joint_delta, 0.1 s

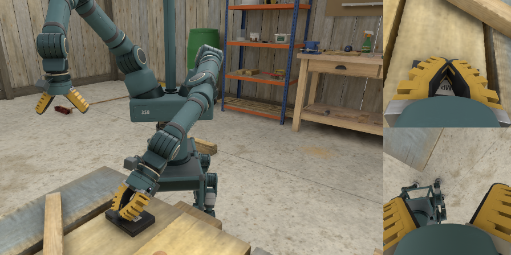R joints 21 28 10 97 -30 55 5, 545 -341 924, 0 0 -100, 0 -100 0, 87. L joints -4 99 46 26 -47 26 -30, 813 -146 748, 54 -54 -64, -71 -71 0, 0. Torso joints 25. Camera 1398 -36 1185, -93 9 -35, 10 100 0

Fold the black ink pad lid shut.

R500502500497500501499500 L495519513472506504475500
